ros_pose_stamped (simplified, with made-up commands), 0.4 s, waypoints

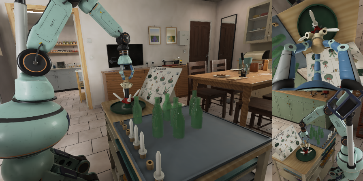R 446 -8 223, -1 0 -100, 90 43 0, 33, tips 0 -25 146, 21 12 146, -21 12 146. Base. Camera -52 -765 344, 59 77 -23, 78 -62 -6
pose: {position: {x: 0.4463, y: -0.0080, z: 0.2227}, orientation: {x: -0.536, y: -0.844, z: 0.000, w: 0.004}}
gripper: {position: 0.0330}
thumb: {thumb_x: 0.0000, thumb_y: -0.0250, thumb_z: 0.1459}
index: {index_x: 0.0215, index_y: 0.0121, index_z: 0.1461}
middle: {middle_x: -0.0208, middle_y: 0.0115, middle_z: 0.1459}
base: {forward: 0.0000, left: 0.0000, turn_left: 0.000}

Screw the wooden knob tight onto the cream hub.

pose: {position: {x: 0.4460, y: -0.0068, z: 0.2228}, orientation: {x: -0.838, y: -0.546, z: 0.003, w: 0.005}}
gripper: {position: 0.0182}
thumb: {thumb_x: 0.0000, thumb_y: -0.0132, thumb_z: 0.1410}
index: {index_x: 0.0051, index_y: 0.0029, index_z: 0.1382}
middle: {middle_x: -0.0065, middle_y: 0.0040, middle_z: 0.1391}
base: {forward: 0.0001, left: 0.0004, turn_left: 0.000}
